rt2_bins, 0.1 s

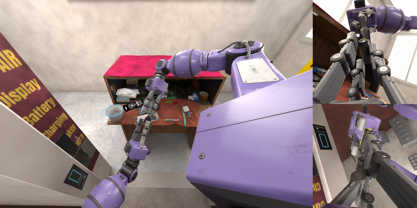R 478 -297 930, -30 74 -61, -85 8 52, 0. L 453 -255 877, 27 -73 63, -83 15 54, 16. Camera 176 -58 1319, 53 -52 -67, -70 -71 0

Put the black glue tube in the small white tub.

0 129 127 127 116 154 106 255 128 129 129 137 101 150 236
